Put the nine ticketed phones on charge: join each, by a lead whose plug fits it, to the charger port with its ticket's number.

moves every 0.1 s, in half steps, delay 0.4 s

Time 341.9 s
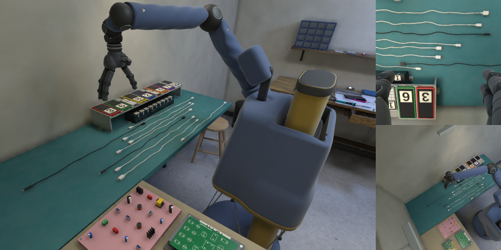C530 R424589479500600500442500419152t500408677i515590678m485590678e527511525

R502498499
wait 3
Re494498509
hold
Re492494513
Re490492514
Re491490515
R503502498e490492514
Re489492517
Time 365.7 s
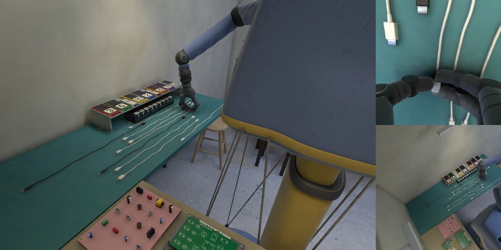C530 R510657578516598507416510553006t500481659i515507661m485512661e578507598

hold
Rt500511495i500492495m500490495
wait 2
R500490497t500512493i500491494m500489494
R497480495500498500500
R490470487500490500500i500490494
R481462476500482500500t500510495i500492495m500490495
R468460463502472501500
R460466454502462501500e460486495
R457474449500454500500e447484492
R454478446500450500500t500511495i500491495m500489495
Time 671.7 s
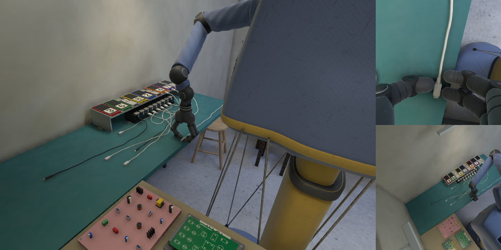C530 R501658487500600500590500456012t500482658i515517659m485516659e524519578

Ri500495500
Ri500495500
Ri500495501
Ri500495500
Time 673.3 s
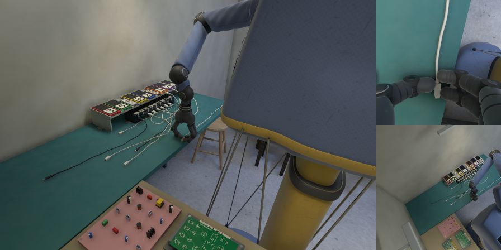C530 R501658487500600500590500456004t500484658i515507660m485514659e524519578

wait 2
R498490499
R497478500500502500500
R489464507500510500500
R480452515500516500500
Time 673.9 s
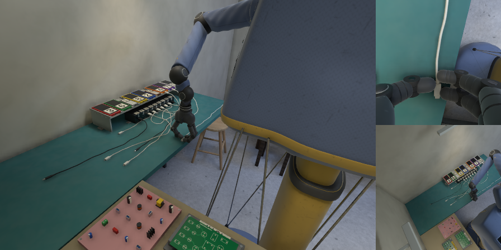C530 R501658487500600500590500456003t500484658i515507659m485513659e524519578

R467446527500526500500
R457446540498536499500e527448520
R448450550498544499500
R446454559498550499500
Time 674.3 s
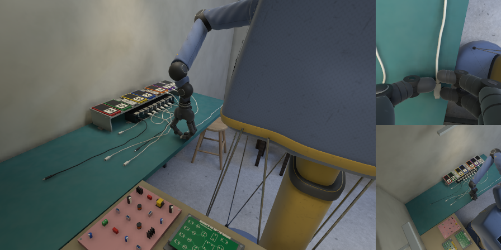C530 R498651489500600500587500450003t500484658i515507659m485513659e525514580

R451460566498552499500
R454464571498554499500
R459468572498554499500e547476521
R459472575498552499500e547480521
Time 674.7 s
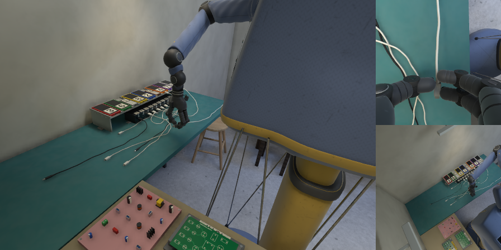C530 R489642498500600499570499428003t500484658i515507659m485513659e530506583

R463476579498552499500e549486520
R469480581500554500500e552494519
R472482584499554502500e547492515
R477490585499552502500e545500514
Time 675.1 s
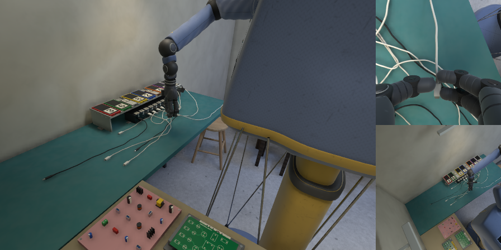C530 R479634514500600497535497406003t500484658i515507659m485513659e540499588

R475492586499552502500e544508513
R474494588499550502500e538508511
R470500584500544500500e523510506
R466504576500538500500e507508501
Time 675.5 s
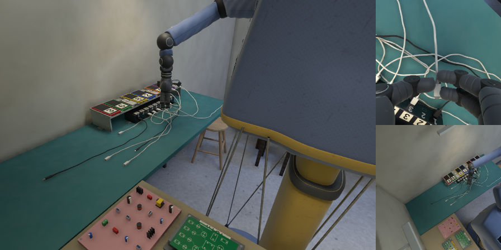C530 R472631536499600495489494401003t500484658i515507659m485513659e553497593

R462504562502526501500
R462504549502516501500
R474508528502508501500
R480502515502504501500
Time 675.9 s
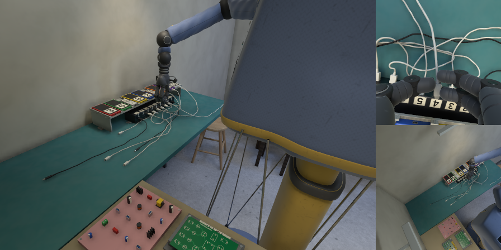C530 R466631552497600494459493409003t500484658i515507659m485513659e558498594

R491500505
R498498499502500501500
hold
hold
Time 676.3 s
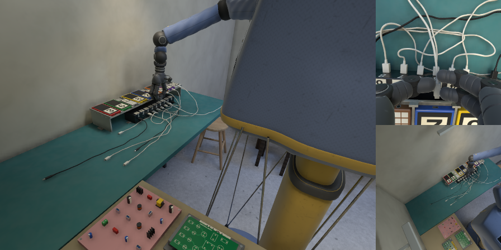C530 R458633563496600494449493415003t500484658i515507659m485513659e556499594

R498498499499500502500
R496500502496498502500
R493500505495498503500
R491500505493498505500
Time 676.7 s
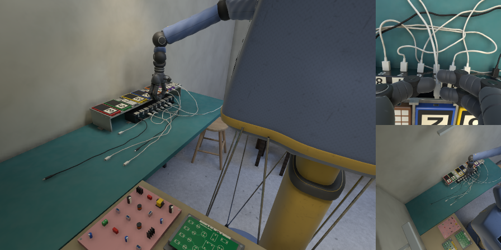C530 R458633563496600494449493414003t500484658i515507659m485513659e556499594

R489500504493496505500
R489500504
R492500504499500502500
R492500501
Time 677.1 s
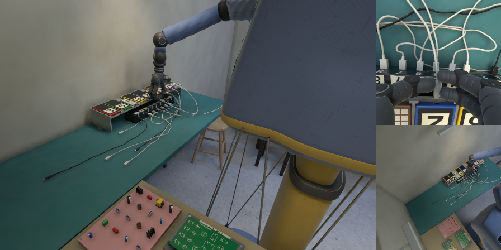C530 R456633564493599490450488414003t500484658i515506659m485513659e557500594

R493502499
R496502499
R497500500500500500500
R497500500
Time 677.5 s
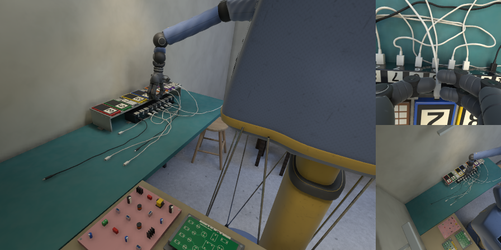C530 R454634566492599488451486414003t500484658i515506659m485513659e557501594

R494498501
R493498502
R492496504e487496497
R491496505
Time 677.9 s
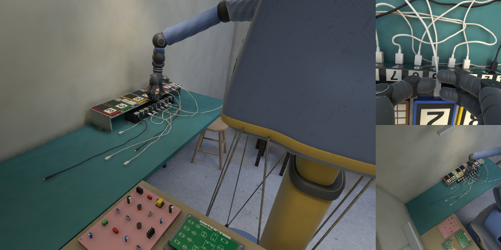C530 R453635566492599488451486414003t500484658i515507660m485513659e556502594

R486496507
R486496507
R488498505
hold
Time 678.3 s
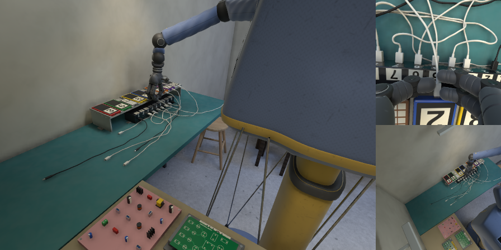C530 R452635566492599488451486414003t500484658i515507660m485513659e555501593

hold
R497498500t500510495i500492495m500492497
R503498497t500504498i500500498m500498499
R503498497t500496501i500510500m500505501
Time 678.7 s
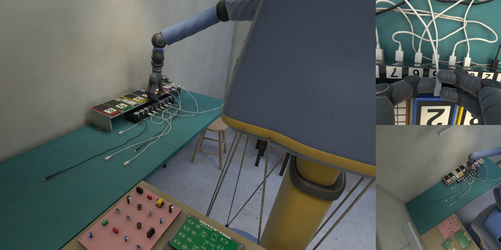C530 R452635567492599488451486414003t500484658i515507660m485513659e554501593

R503496497t500494501i500513500m500507501
R504486495t500493501i500513500m500508501
R510474498i500507501m500507501
R522462502501506498500t500498500i500502500m500503500
R536454509501512498500m500499500
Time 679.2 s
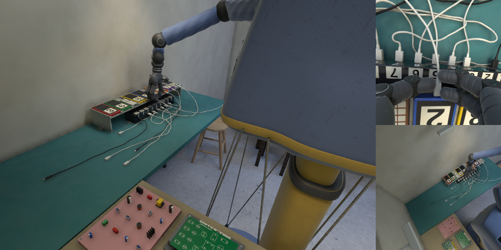C530 R452635567492599488451486414008t500483658i515511660m485515659e555501593

R558454517503518500500
R582462526504522498500
R600474533504528498500
R604484537505534497500t500501500e599490512
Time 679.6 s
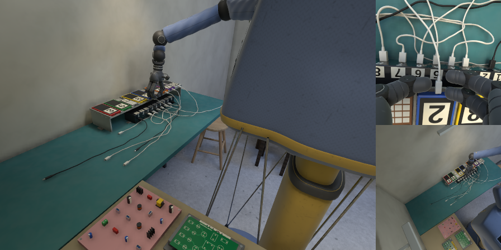C530 R454630567492599489449486415021t500478658i515521660m485522660e558499594

R609496538505536497500e599494509
R607506537507538495500e593504504
R606514538507540495500e591508500
R603518539507540495500
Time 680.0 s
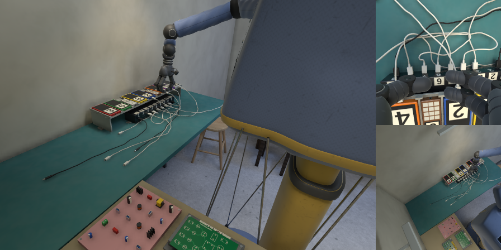C530 R471623573491599493436489424021t500477658i515521660m485520660e577496598

R602522537505542494500
R600524536505542494500
R602526537506542492500
R599528538506542492500
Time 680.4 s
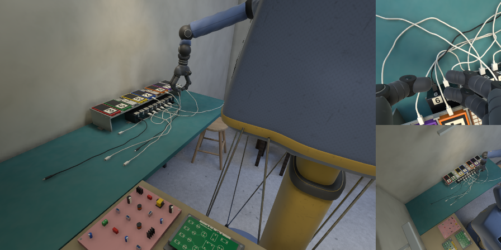C530 R498625584492600501414494450020t500478658i515520660m485520660e604496599

R600530539504542493500e559504489
R600528536504540493500
R600528539504540493500
R602530537504540493500
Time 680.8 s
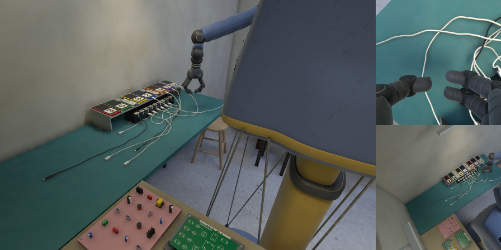C530 R518630591497600506403499476020t500478658i515520660m485520660e617498597

R603526539504538493500
R603524539502534491500
R599522538501532493500
R588520534502526494500
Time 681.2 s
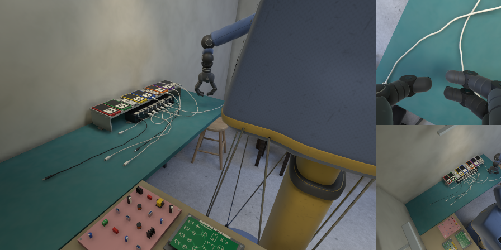C530 R540637601505600508400504508020t500478658i515520660m485520660e631500594

R574518527501520496500
R556516520500516497500
R539514512501510498500
R522510505501504498500
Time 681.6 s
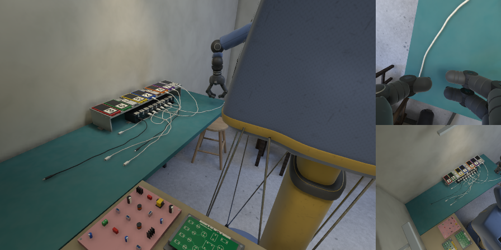C530 R563644610512599506407509535020t500478658i515520660m485520660e643501590

R510504500501502498500
hold
hold
hold
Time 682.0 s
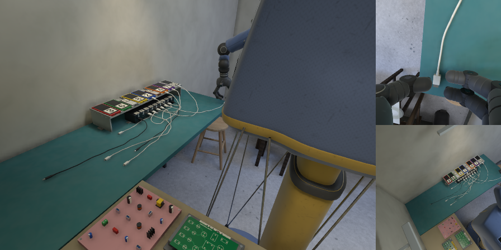C530 R576648615515599505412511546020t500478658i515520660m485520660e649501588

hold
hold
R498496496
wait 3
R503506500
